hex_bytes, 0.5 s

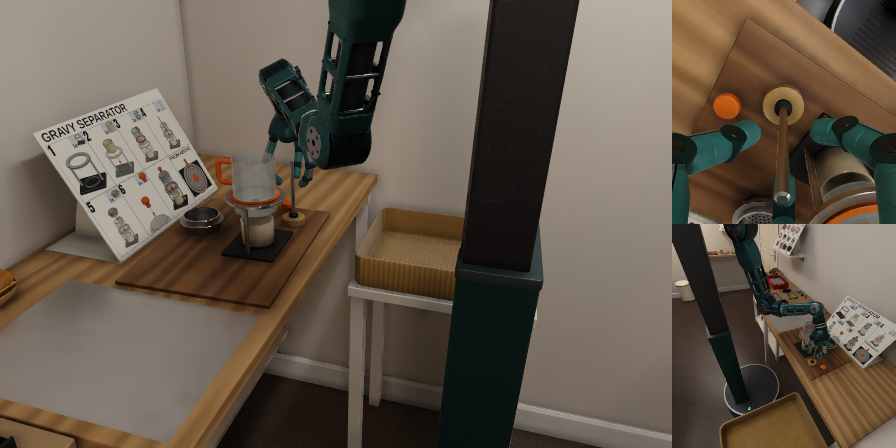R -95 461 1181, 0 100 0, -23 0 -97, 45, tips 0 -29 153, 27 16 153, -27 16 153. Base. Camera 589, 0 44 90, 100 -1 0

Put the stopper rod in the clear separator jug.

802804806800800800D5680083E7FE7C27DC7FF83C7DD7FF800800800
